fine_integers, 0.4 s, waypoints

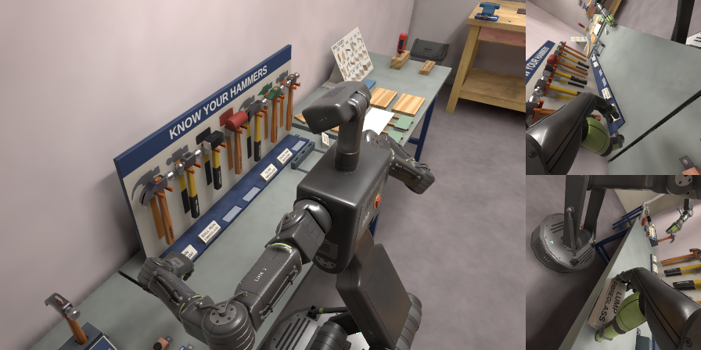R 123 -520 28, 39 3 -92, -4 100 1, 95, tips 14 -7 124, 21 104 125, 4 102 125, -12 96 122, -28 96 106. L 356 371 201, 34 0 -94, 0 100 0, 29, tips 15 -25 124, 24 -69 125, 6 -69 125, -9 -40 66, -21 -39 59. Base. Camera -265 850 1186, 43 -66 -62, -85 -53 -2
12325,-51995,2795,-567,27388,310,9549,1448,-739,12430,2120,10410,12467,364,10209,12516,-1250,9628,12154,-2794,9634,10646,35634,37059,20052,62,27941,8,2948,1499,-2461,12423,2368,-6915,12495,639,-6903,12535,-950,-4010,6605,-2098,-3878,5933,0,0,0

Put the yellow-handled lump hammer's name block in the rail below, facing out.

12934,-51332,7967,-590,27382,307,8038,1492,2126,12738,2002,8628,12825,394,8796,12536,-1247,9599,12158,-2813,9708,10644,35719,37167,19986,60,27956,-5,2935,1512,-2404,12422,2365,-6920,12493,637,-6951,12533,-950,-4003,6604,-2124,-3886,5942,-16,-35,-1
